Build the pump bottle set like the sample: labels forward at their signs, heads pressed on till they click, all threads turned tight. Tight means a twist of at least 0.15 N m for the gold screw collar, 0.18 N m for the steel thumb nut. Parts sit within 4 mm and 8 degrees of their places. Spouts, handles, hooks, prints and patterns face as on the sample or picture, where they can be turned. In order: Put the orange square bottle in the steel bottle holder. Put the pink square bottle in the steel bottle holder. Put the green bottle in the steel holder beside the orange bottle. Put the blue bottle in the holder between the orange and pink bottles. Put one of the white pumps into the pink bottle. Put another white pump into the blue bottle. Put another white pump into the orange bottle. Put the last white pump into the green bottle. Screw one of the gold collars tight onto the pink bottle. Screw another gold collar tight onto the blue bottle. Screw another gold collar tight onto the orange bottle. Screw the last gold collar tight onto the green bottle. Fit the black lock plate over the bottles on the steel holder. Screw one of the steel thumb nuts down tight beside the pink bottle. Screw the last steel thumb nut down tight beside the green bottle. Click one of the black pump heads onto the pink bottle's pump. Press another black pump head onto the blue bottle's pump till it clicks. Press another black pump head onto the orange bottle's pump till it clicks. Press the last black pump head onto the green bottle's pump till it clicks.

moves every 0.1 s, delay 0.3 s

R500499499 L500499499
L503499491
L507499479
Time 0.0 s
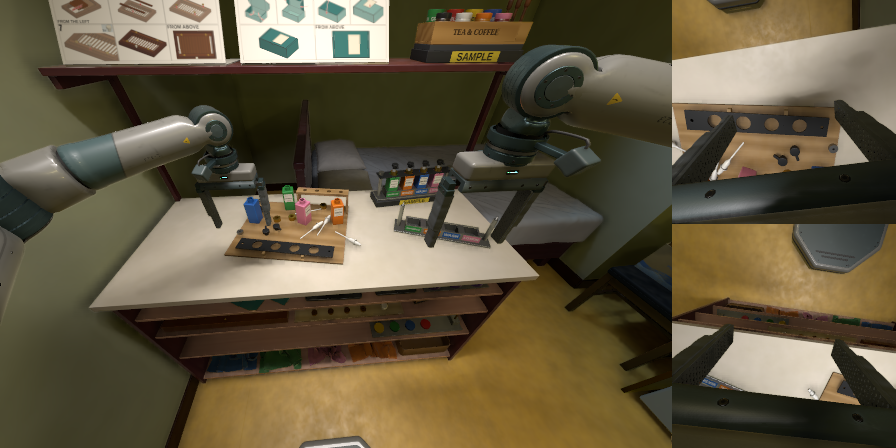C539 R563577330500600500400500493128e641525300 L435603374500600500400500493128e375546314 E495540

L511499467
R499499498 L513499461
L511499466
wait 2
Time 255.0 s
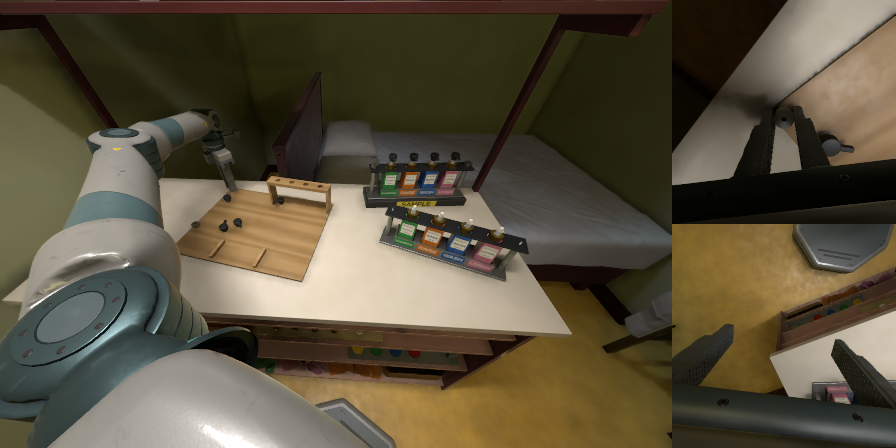C543 R612576270500600500418500557128e655523197 L394633442500600500572500431025e394554357 E534544

L559440473500481500500
L563441471499480500500
L565444470499480500500e504483502
L569450469499480500500e508483504
L572457467499480500500
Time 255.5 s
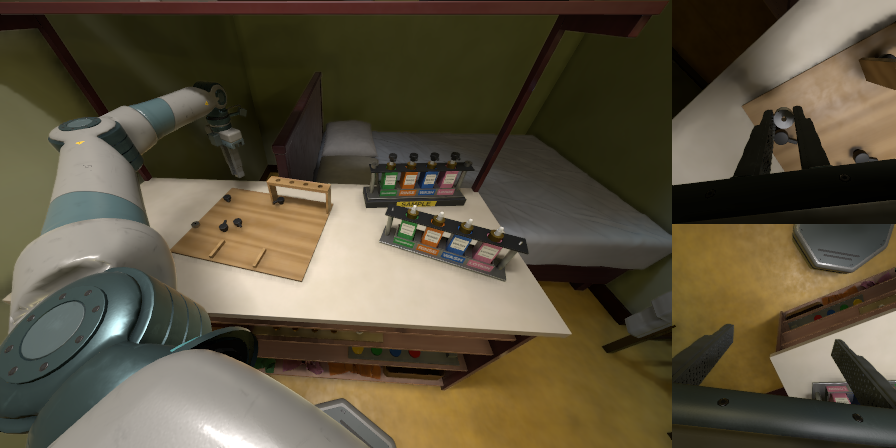C543 R612576270500600500418500557128e655523198 L411611435500600501584501445025e387548353 E534544

L577468465499480500500
L580478464499480499500
L582487464499480499500
L583494463499480499500e528490517
L584497463499480499500e535488520
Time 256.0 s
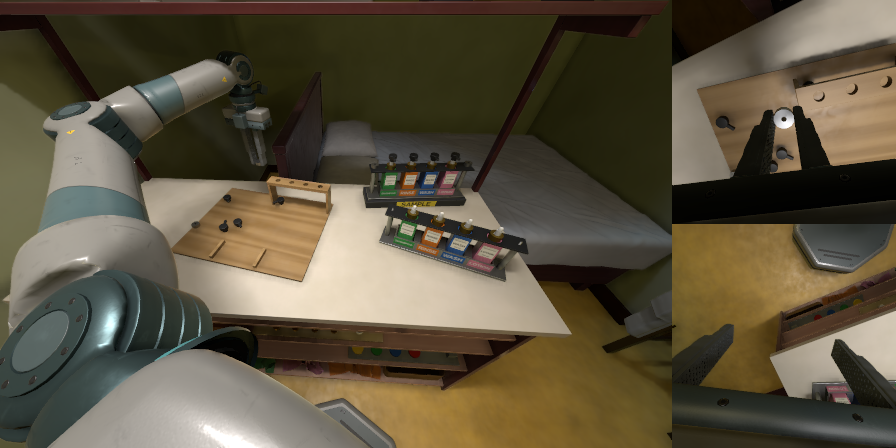C543 R612576270500600500418500557128e655523198 L439594423499600501596501471025e389542354 E534544

L583499462500480499500
L584499462500480499500
L583499462499480500500
L583499463499480499500
L583499463499480499500e560487521
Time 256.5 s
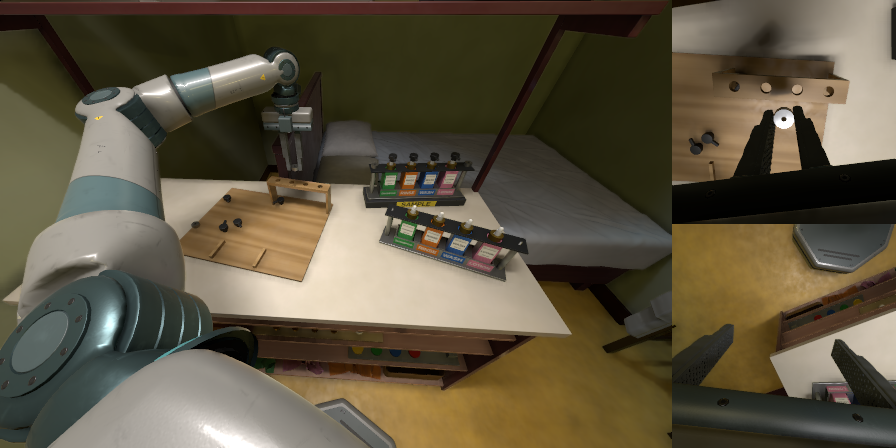C543 R612576270500600500418500557128e655523198 L471592409500600501600500498025e400538360 E534544

L582500463500480499500e561486518
L582499463500480500500
L581499463500480500500
L582499463500480499500
L582499464500480499500
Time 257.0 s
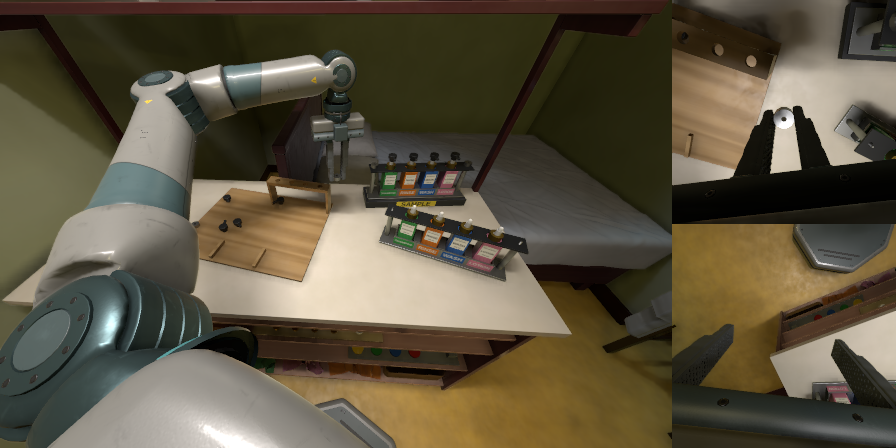C543 R612576270500600500418500557128e654523197 L504592394500600500597500525025e421533368 E534544

L581499464500480499500
L581499464500480499500e579489497
L582499463500480499500e581489492
L582499463500480499500e582493488
L581499464501480499500e584495483
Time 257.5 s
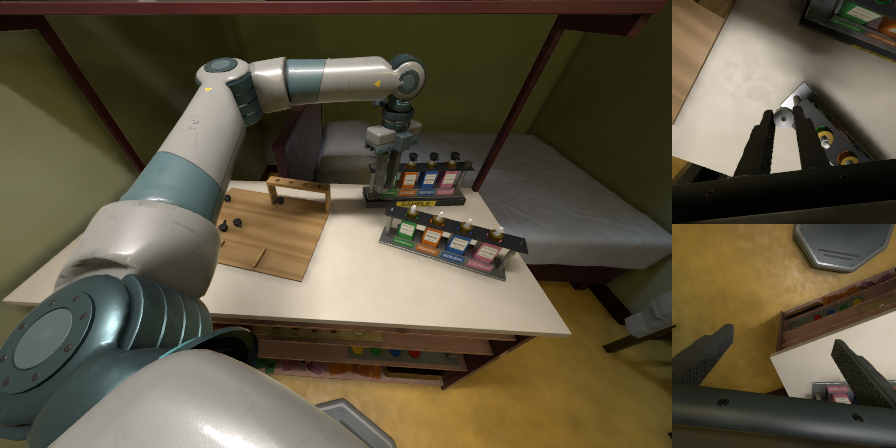C543 R612576270500600500418500557128e654523197 L537592380499600500586501551025e449529372 E534544

L581499464501480499500
L580499464501480499500
L580499464500480499500
L581499464500480499500
L581499464500480499500
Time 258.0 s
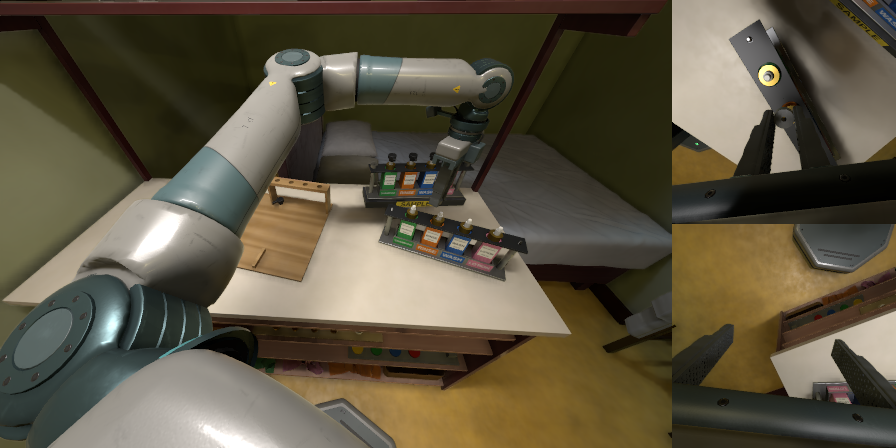C543 R612576270500600500418500557128e654523197 L570592366499600500569501573025e482525367 E534544

L579499465501480499500
L572500467501482499500
L563500472501484499500
L545504480501488499500
L528507488501492499500
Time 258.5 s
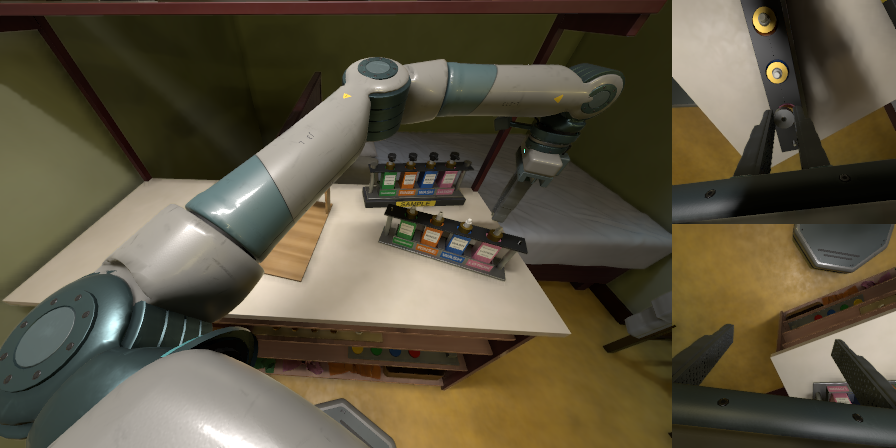C543 R612576270500600500418500557128e654523198 L602592351499600499546501589025e514526351 E534544

L512507495
L503504498500498499500
hold
hold
hold
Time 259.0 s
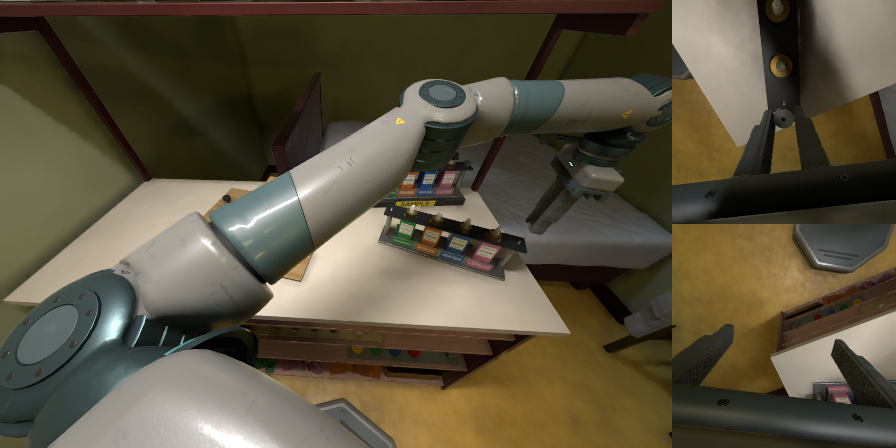C543 R611576270500600500418500557128e653523198 L618594345500600500533500594025e533530334 E534544

hold
hold
L497499500
L496499501
hold
L496499500
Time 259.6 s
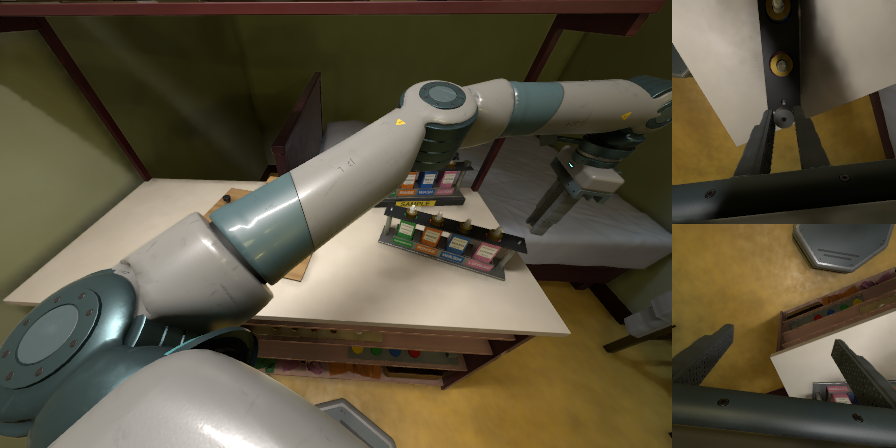C543 R611576270500600500418500557128e653523198 L618595345500600500533500595025e533531334 E534544

hold
hold
hold
L498514500
L499527500
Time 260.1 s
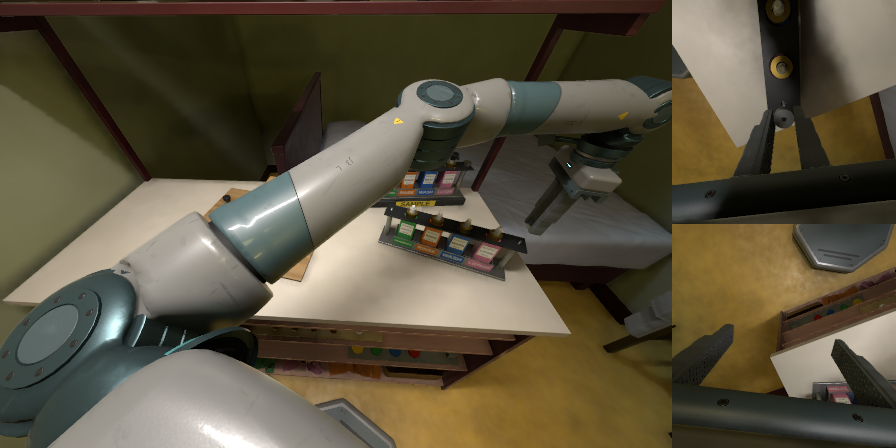C543 R611576270500600500418500557128e654523198 L617595345500600500533500595025e532531335 E534544

L499531499
L499523499
L498512499
hold
hold
hold
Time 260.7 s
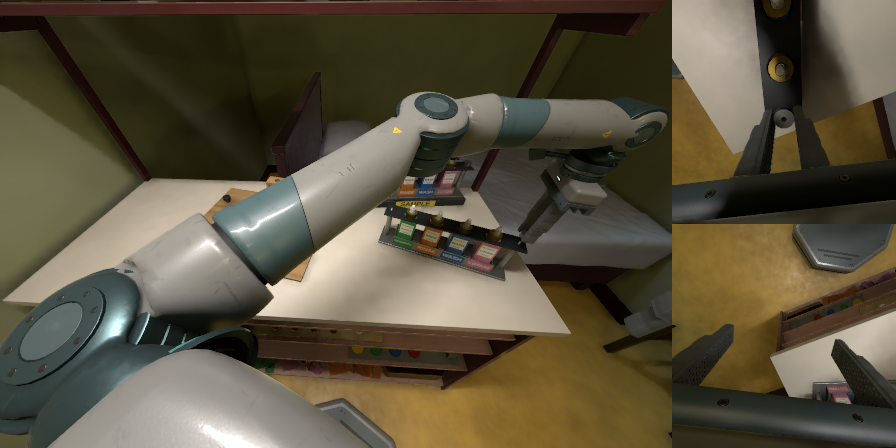C543 R612576270500600500418500557128e653523198 L618603345500600500533500595025e532535336 E534544

hold
L499501500
L499503499
L498504499
L498504499
L498504500
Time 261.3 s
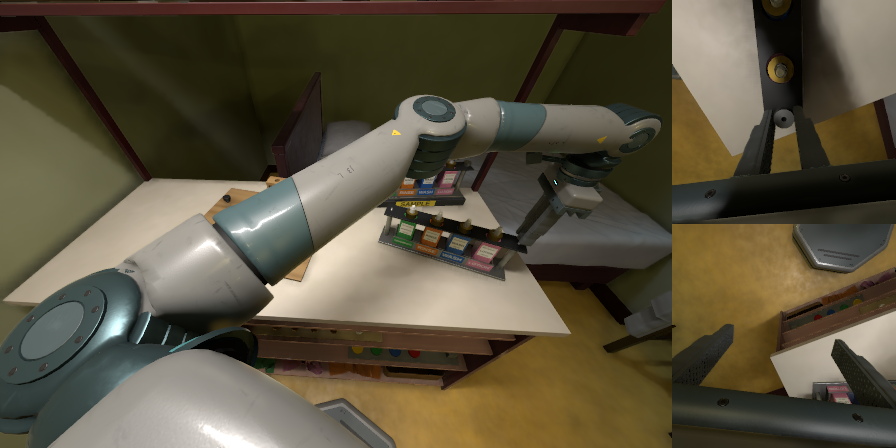C543 R612576270500600500418500557128e654523198 L618605345500600500533500595025e532536336 E534544

L498505500
hold
hold
L498501499500522500500
L498501499500544500500
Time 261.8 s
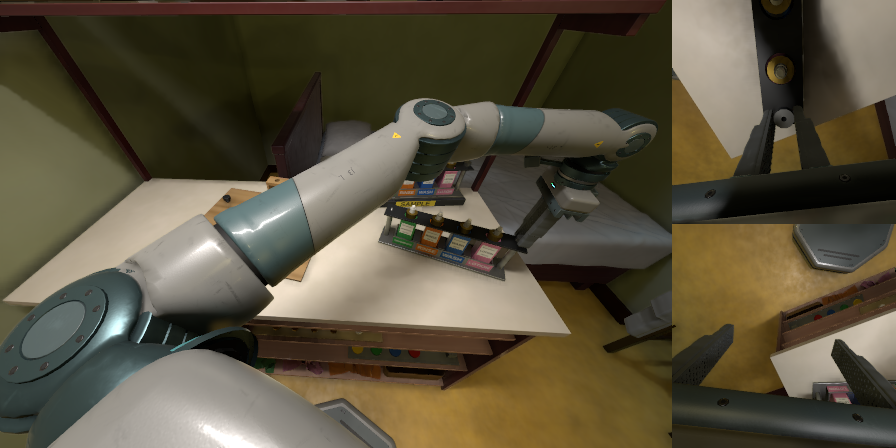C543 R612576270500600500418500557128e654523198 L618607345500600500533500595025e532537336 E534544

L498501499500561500500
L498501499500568500500
L498501499500571500500
L498501500500572500500
L498501500500572500500
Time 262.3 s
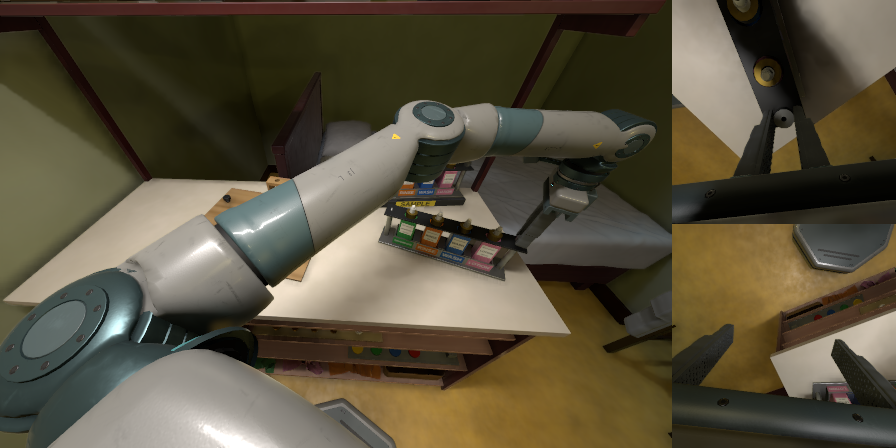C543 R612576270500600500418500557128e654523198 L618607345500600500563500577025e533538337 E534544

L498501500500572500500
L498501500500572500500
L498501500500572500500
L498501500500572500500
L498501500500572500500
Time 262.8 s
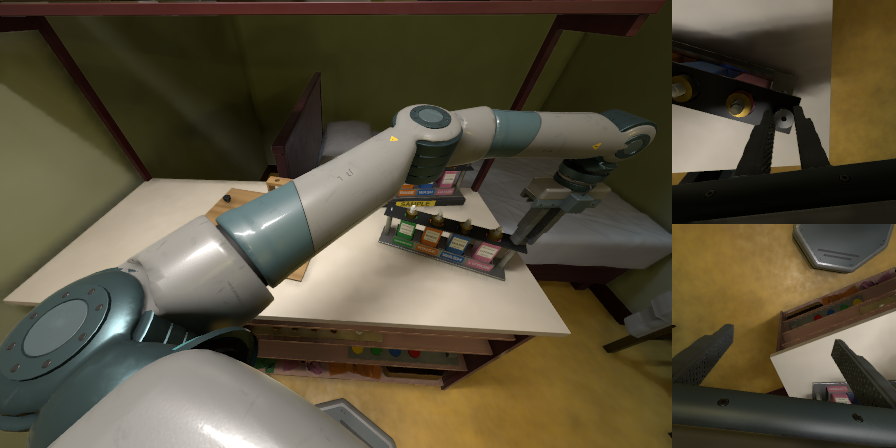C543 R612576270500600500418500557128e654523198 L618607345500600500600500491025e532539337 E534544

L498501500500572500500
L498501500500572500500
L499501500500572500500
L499501500500572500500
L499501500500572500500
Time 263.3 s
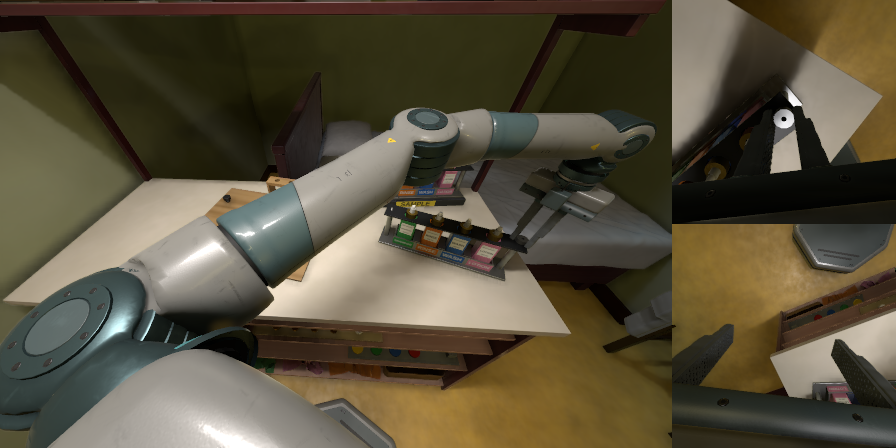C543 R612576270500600500418500557128e654523198 L618607345500600500547500412025e532540338 E534544

L499501500500572500500
L499501500500572500500
L499501500500572500500
L499501499500572500500
L499501499500571500500
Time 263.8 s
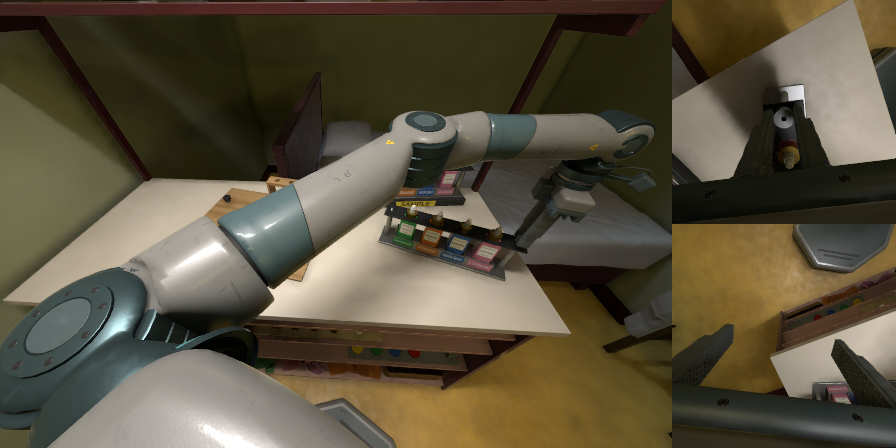C543 R612576270500600500418500557128e654523198 L618607345500600500453500412025e532541338 E534544

L499501499500571500500
L499500499500572500500
L498500499500572500500
L498500499500572500500
L498500499500572500500
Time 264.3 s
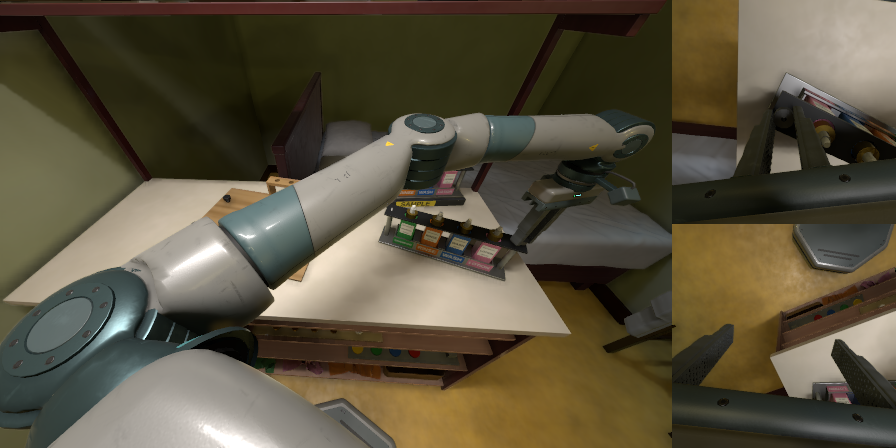C543 R612576270500600500418500557128e654523198 L618607345500600500400500490025e532542338 E534544

L498500499500569500500
L498500499500550500500
L498500499500529500500
hold
hold
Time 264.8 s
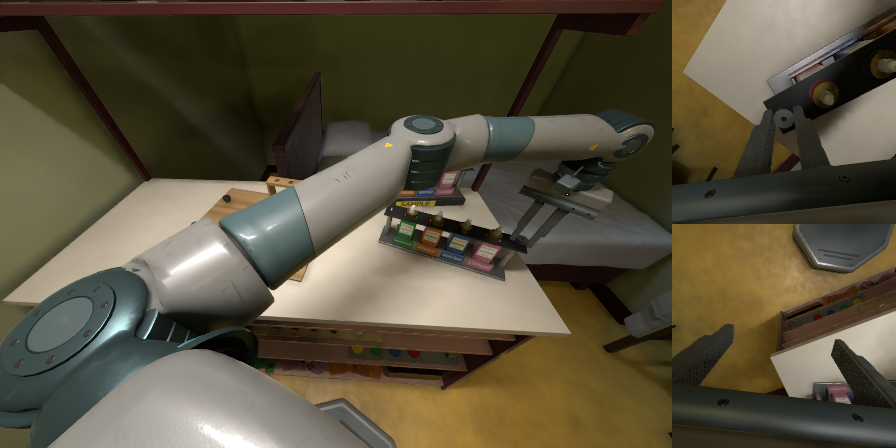C543 R612576270500600500418500557128e654523198 L618607345500600500437500577025e532543338 E534544

hold
hold
L498500499500477500510
L498500499500454500508
L498500500501436500500
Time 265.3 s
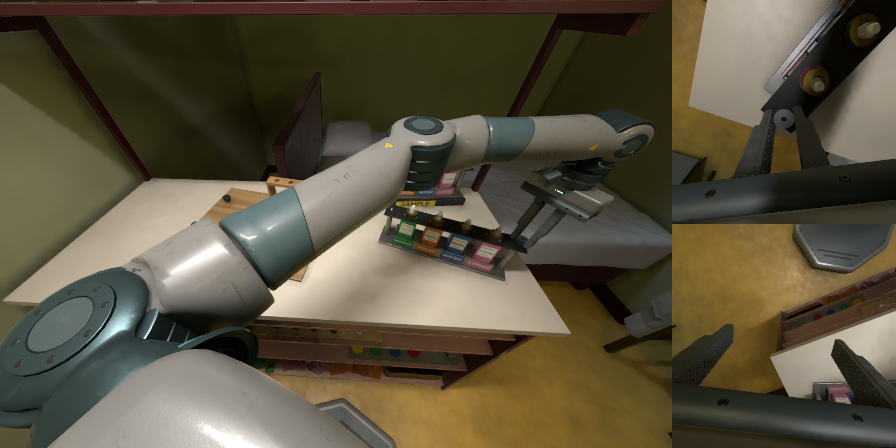C543 R612576270500600500418500557128e654523198 L618607345500600500458500591025e532543338 E534544

L498499500501429500500
L498498500500426500500
L498498499500425499500
L498499499500425499500
L498499499500425500500
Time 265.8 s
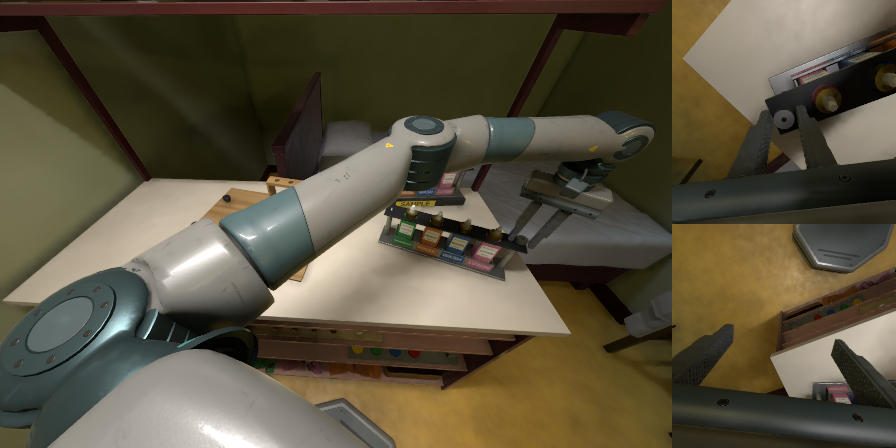C543 R612576270500600500418500557128e653523198 L618607345500600500415500553033e532543338 E534544

L498499500500425500500
L498499500500425500500
L498499500500425500500
L498499499500425499500
L498499499500425499500
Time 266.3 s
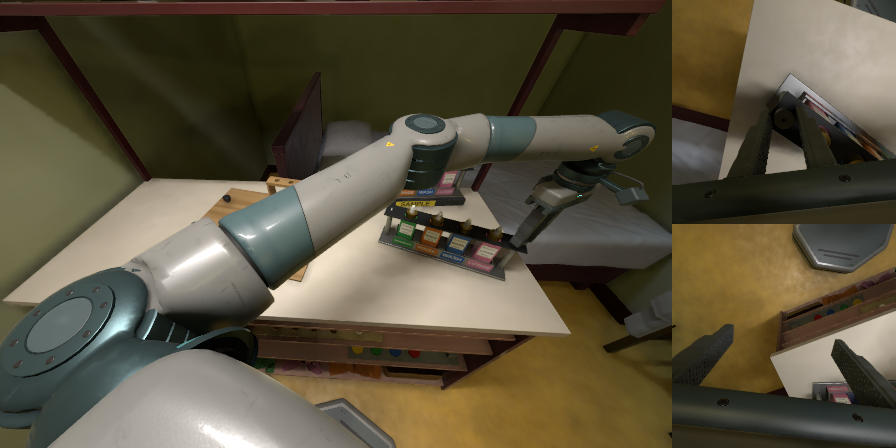C543 R612576270500600500418500557128e654523198 L618607345500600500411500454033e532542337 E534544

L498499499500425499500
L498499499500424500500
L498498500500424500500
L498498500500425500500
L498498500501425500500
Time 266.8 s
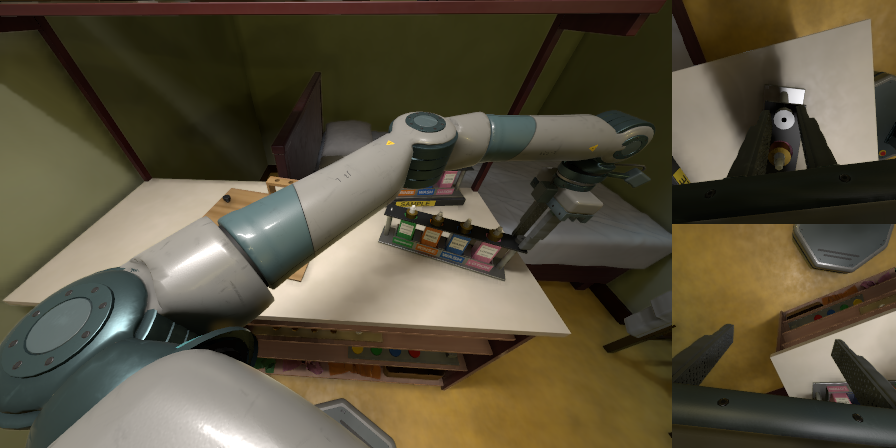C543 R611576270500600500418500557128e654523198 L618607345500600500494500400033e532541338 E534544

L498499500501425500500
L498499499500425500500
L498499499500425500500
L498499499500425500500
L498499500500425500500
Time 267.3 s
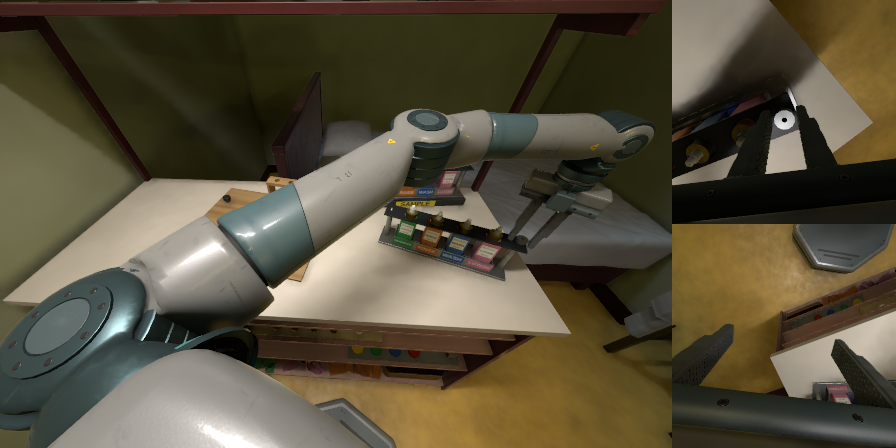C543 R611576270500600500418500557128e654523198 L618607345500600500583500445033e532540337 E534544

L498499499500432500500
L498499499500471500500
L498499499500516500481
L498499499500551500500
L498499499500567500500
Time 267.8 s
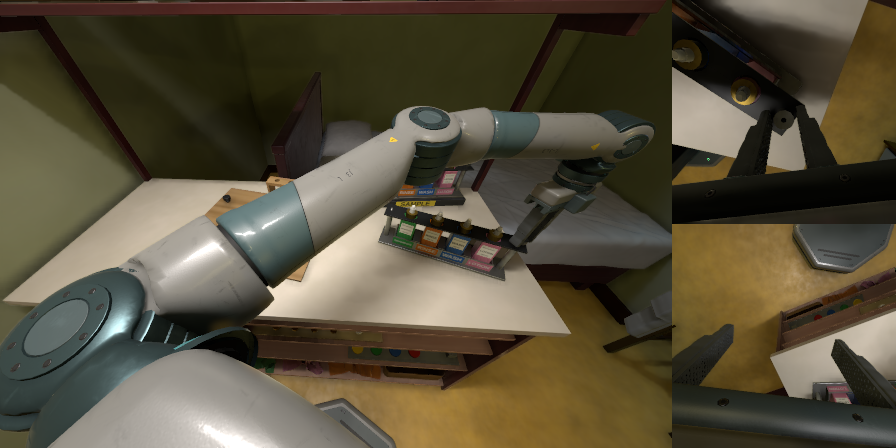C543 R611576270500600500418500557128e654523198 L618607345500600500591500542033e532539337 E534544

L498499499500573500500
L498499499500575500500
L498499499500575500500
L498499499500575500500
L498499499500575500500
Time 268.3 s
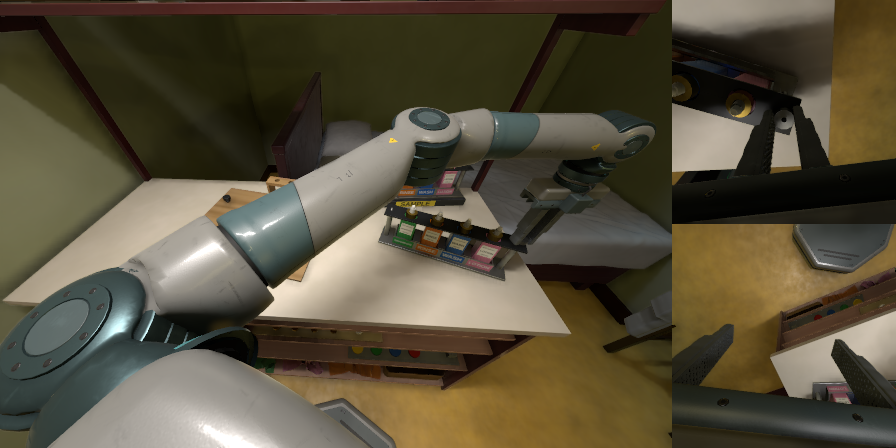C543 R612576270500600500418500557128e654523198 L618607345499600500600501492025e532540337 E534544

L498499499500576500500
L498499499500576500500
L498499500500576500500
L498499500500575500500
L498499500500575500500
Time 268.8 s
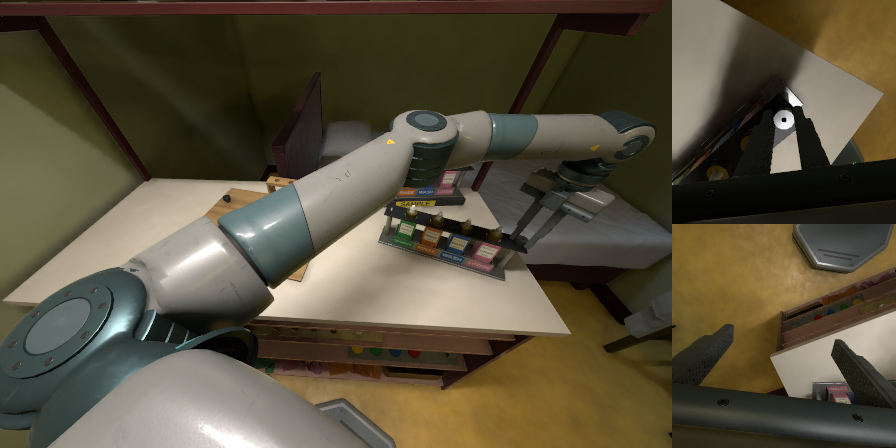C543 R611576270500600500418500557128e653523198 L618607345500600500544501410025e532541338 E534544

L498499500500575500500
L498499500500576501500
L498499500500576501500
L498499500500576500500
L498499500500575500500
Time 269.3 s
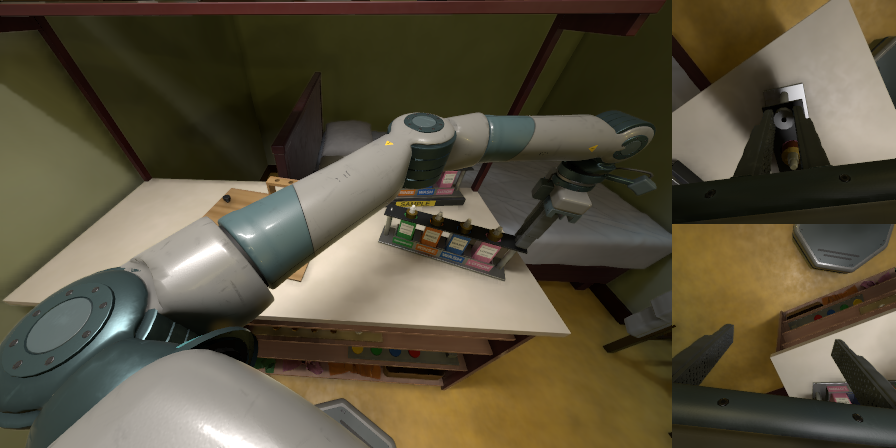C543 R611576270500600500418500557128e654523198 L618607345500600500444500417025e532542338 E534544

L498499500500575500500
L498499500500575500500
L498499500500576500500
L498500500500576500500
L498500500500572500500
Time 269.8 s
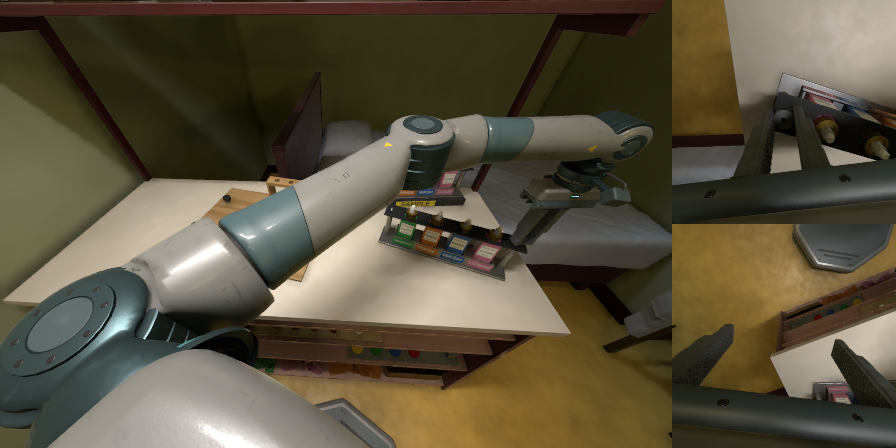C543 R612576270500600500418500557128e654523198 L618607345500600500400500507025e532543338 E534544

L499499500501552500500
L499499500501530500500
hold
hold
hold
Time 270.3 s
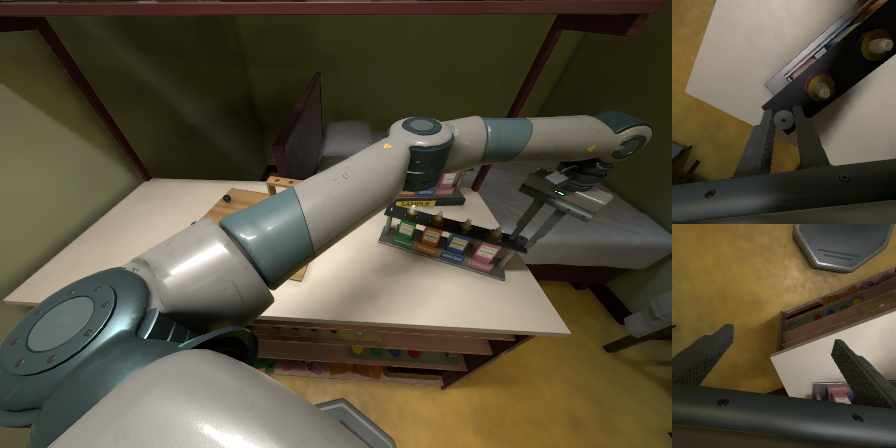C543 R612576270500600500418500557128e654523198 L618607345500600500450500587025e532543338 E534544

hold
hold
L499499500501476500510
L499499500501453500508
L498499499500435500500
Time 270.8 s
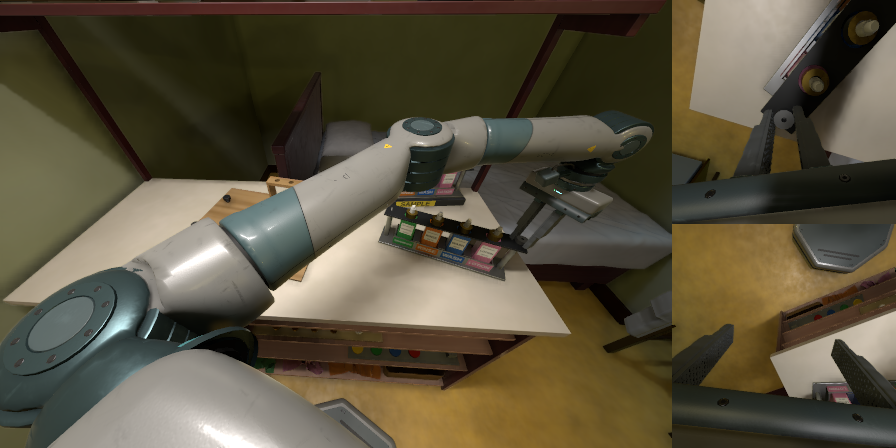C543 R612576270500600500418500557128e654523198 L618607345500600500460500592025e532544338 E534544

L498499499500428500500
L498499499500426500500
L498499499500425500500
L498499499500424500500
L498499499500424500500
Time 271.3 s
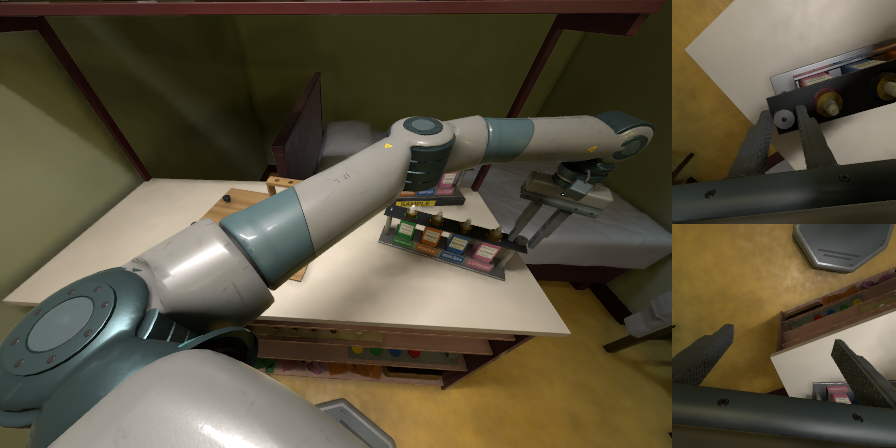C543 R611576270500600500418500557128e653523198 L618607345500600500411500546033e532543338 E534544

L498498500500424500500
L498498499500425499500
L498499499500425499500
L498499499500425500500
L498499500500425500500
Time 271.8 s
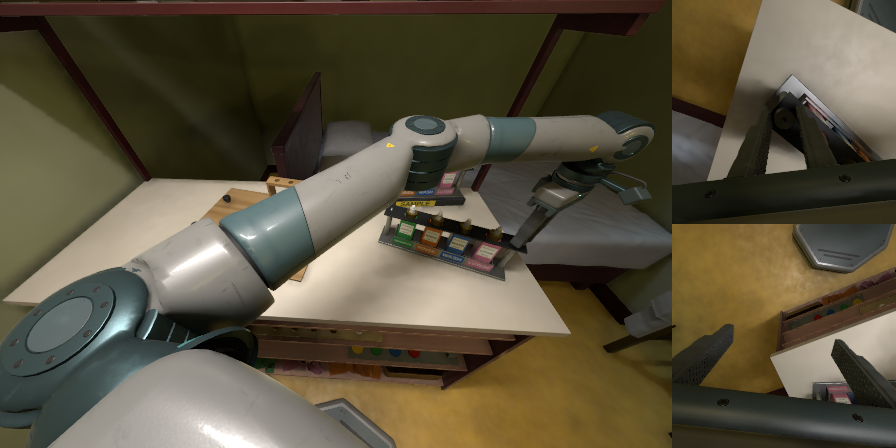C543 R611576270500600500418500557128e653523198 L618607345500600500416500446033e533543337 E534544

L498499500500424500500
L498499500501424500500
L498499499500424500500
L498499499500425500500e502497496
L498499499500425500500
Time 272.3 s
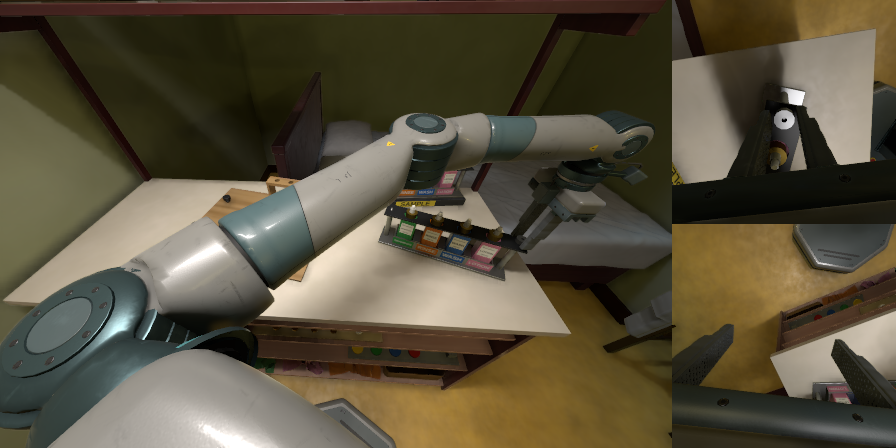C543 R611576270500600500418500557128e653523198 L618607345500600500504500400033e532542338 E534544

L498498500501425500500
L498498500501425500500
L498498500501425500500
L498499499500432499500
L498499499500470499500
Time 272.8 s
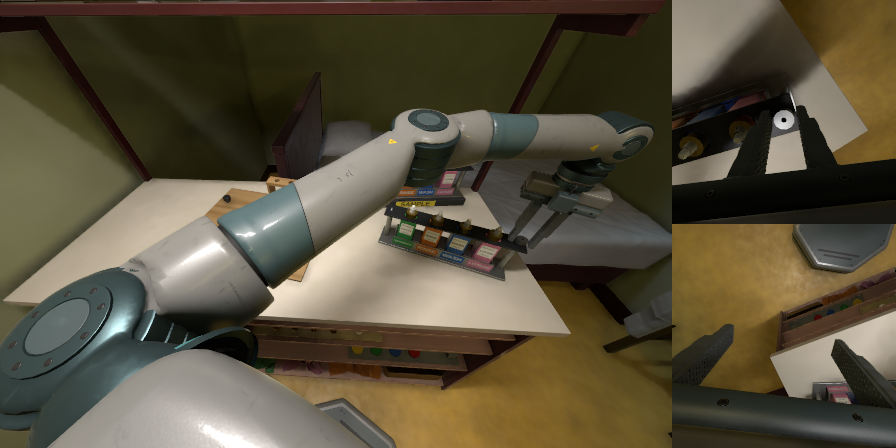C543 R611576270500600500418500557128e654523198 L618607345500600500588500453033e532540337 E534544

L498499499500515500481
L498499499500551500500
L498499499500567500500
L498499499500573500500
L498499499500575500500
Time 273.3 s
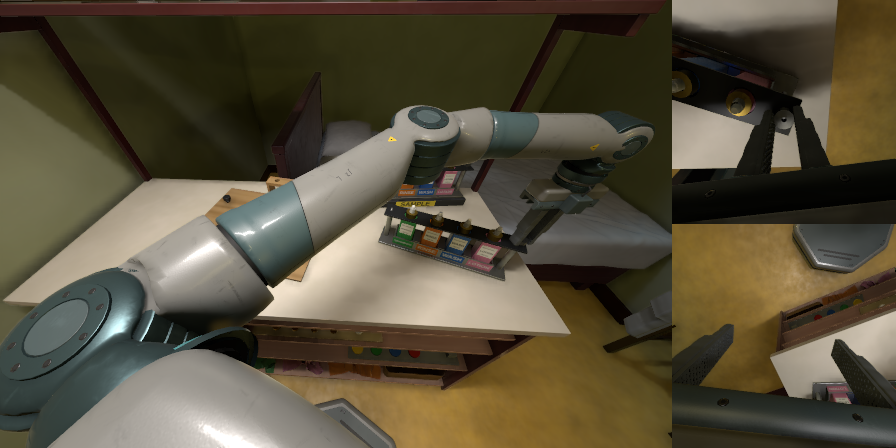C543 R612576270500600500418500557128e654523198 L618607345500600500600500499025e532539337 E534544

L498499499500575500500
L498499499500575500500
L498499499500575501500
L498499499500576501500
L498499500500576500500
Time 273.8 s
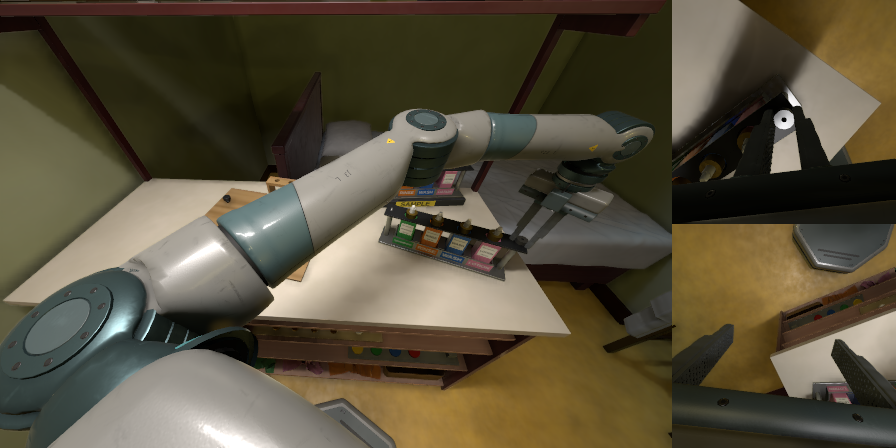C543 R612576270500600500418500557128e654523198 L618607345500600500553500415024e532541338 E534544

L498500500500575500500
L498500500500575500500
L498500500500575500500
L498500500500576500500
L498500500500576500500
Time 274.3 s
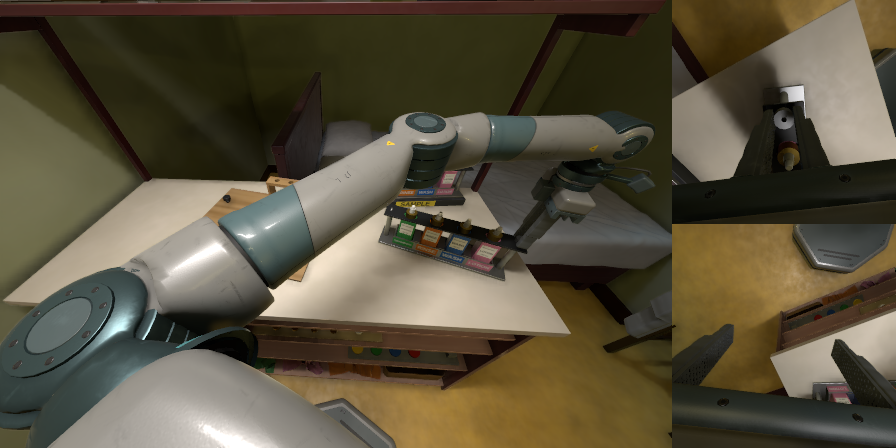C543 R611576270500600500418500557128e654523198 L618607345500600500453500412024e532542338 E534544

L498500500500575500500
L498500500500575500500
L498500500500575500500
L498500500500575500500
L498500500500575500500
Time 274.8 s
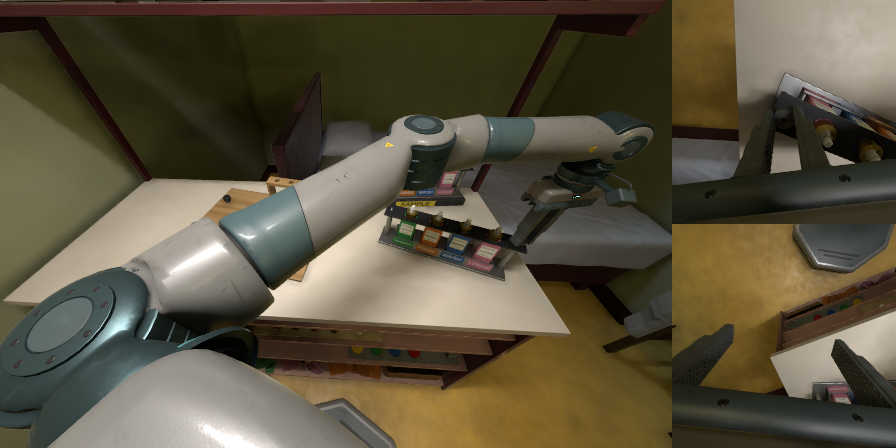C543 R612576270500600500418500557128e654523198 L618608345500600500400500496024e532543338 E534544

L498500500500572500500
L499500500500553500500
hold
hold
hold
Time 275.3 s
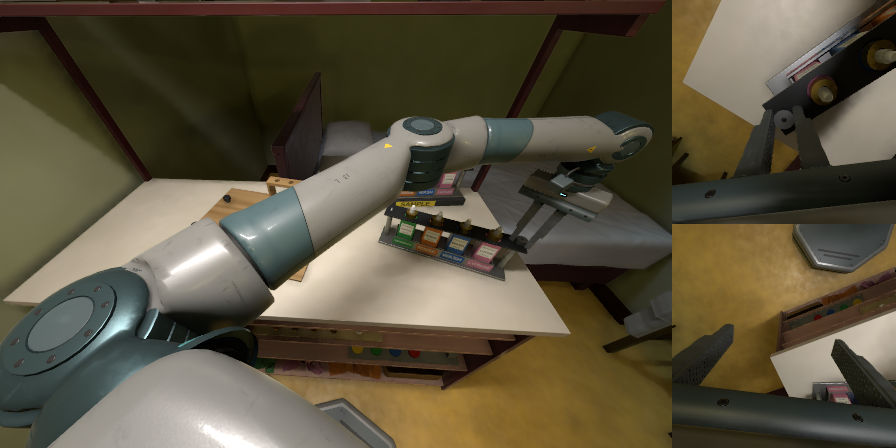C543 R612576270500600500418500557128e654523198 L618608345500600500444500583024e532543338 E534544

hold
hold
L499500500500477500510
L499500500500454500508
L498499499500435500500
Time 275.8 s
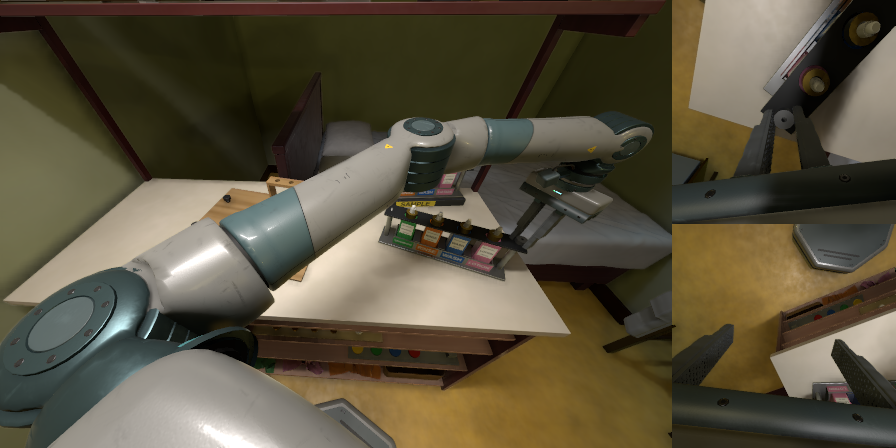C543 R612576270500600500418500557128e654523198 L618608345500600500459500591024e532544338 E534544

L498498499501428500500
L497497499501425500500
L498498499500425500500
L498499499500425499500
L498499500500425499500
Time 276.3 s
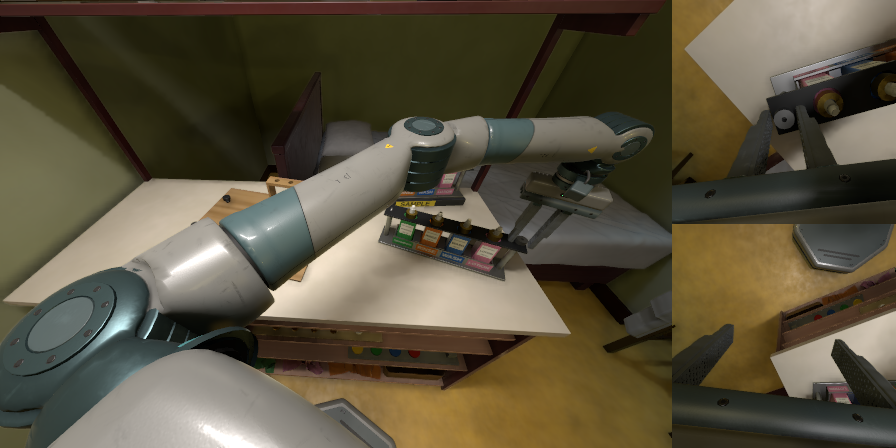C543 R611576270500600500418500557128e653523198 L618608345500600500411500545032e532543338 E534544

L498499500500425500500
L498499500500424500500
L498499499500424500500
L498499499500424500500
L498499499500425499500
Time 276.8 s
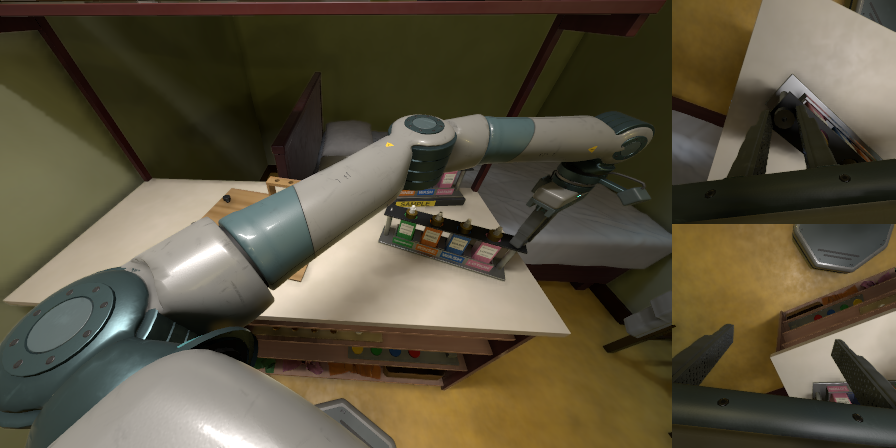C543 R612576270500600500418500557128e654523198 L618608345500600500416500446032e532542338 E534544

L498499499500425499500
L498499500501425500500
L498499500500425500500
L498498499500425500500
L498498499500425500500
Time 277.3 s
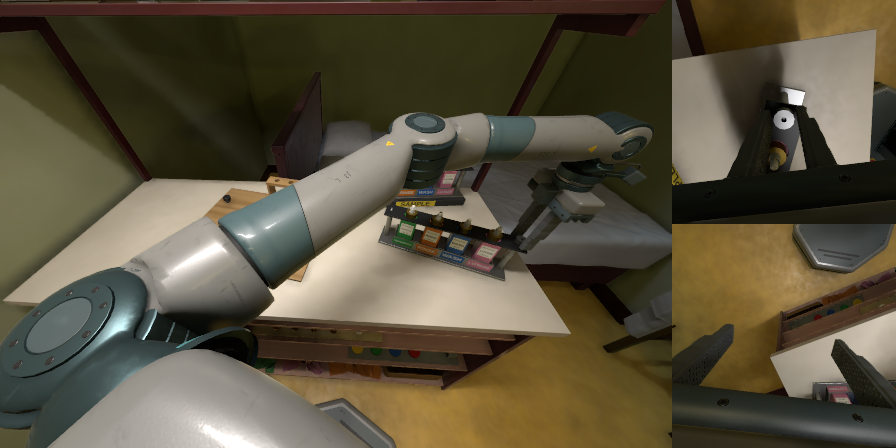C543 R611576270500600500418500557128e654523198 L618608345500600500505500400032e532542338 E534544

L498498500501424500500
L498499500501424500500
L498499499501425500500
L498499499500433499500
L498499499500471499500
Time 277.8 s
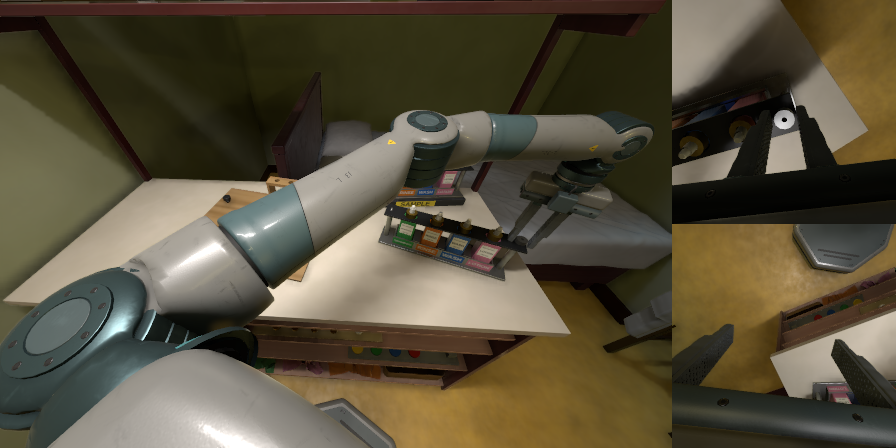C543 R611576270500600500418500557128e654523198 L618608345500600500589500454032e532541337 E534544

L498499500500515500481
L498499500500550500500
L498499499500567500500
L498499499500573500500
L498499499500575500500
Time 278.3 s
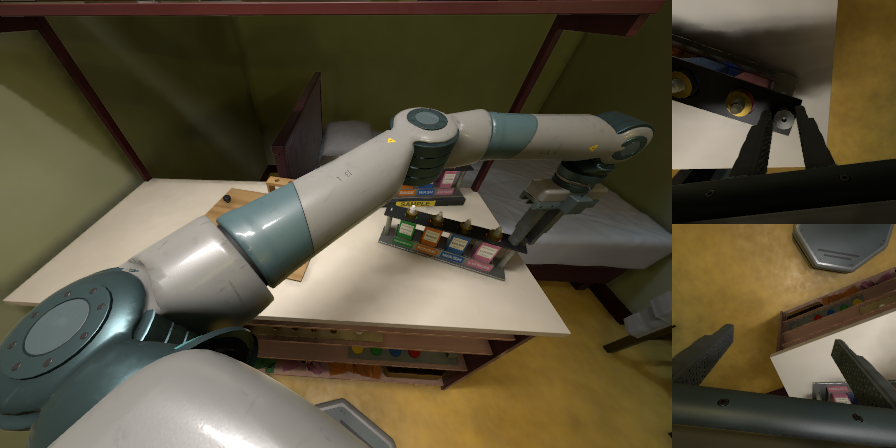C543 R612576270500600500418500557128e654523198 L618608345500600500600500499025e532540338 E534544

L498499499500576500500
L498499499500576500500
L498499499500576500500
L498499499500575500500
L498499500500575500500
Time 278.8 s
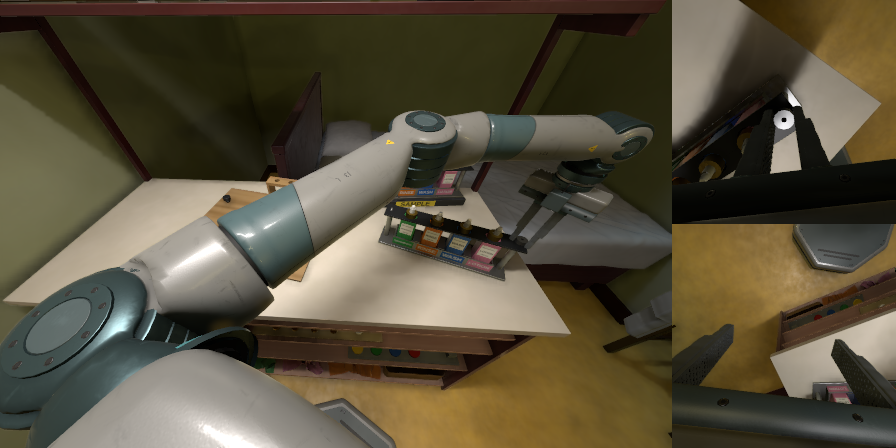C543 R611576270500600500418500557128e654523198 L618608345500600500553500415025e532541338 E534544

L498499500500575500500
L498499500500576500500
L498499500500576500500
L498499500500575500500
L498499500500575500500
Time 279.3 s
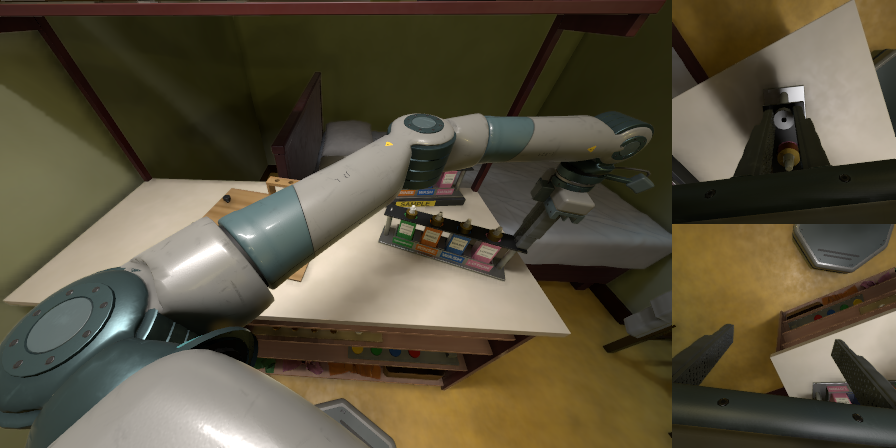C543 R611576270500600500418500557128e654523198 L618608345500600500453500412025e532542338 E534544

L498500500500575500500
L498500500500576500500
L498500500501576500500
L498500500501576500500
L498500500500575500500
